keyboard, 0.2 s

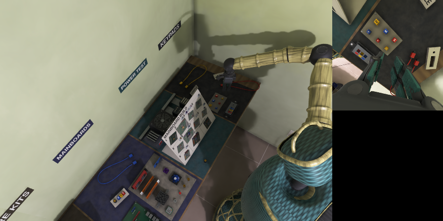R 277 1365 1017, 0 100 0, 13 0 99, 30. Base. Camera 1513, -10 85 53, 99 11 0

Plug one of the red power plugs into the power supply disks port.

> a17 r2 s44 q6 z3
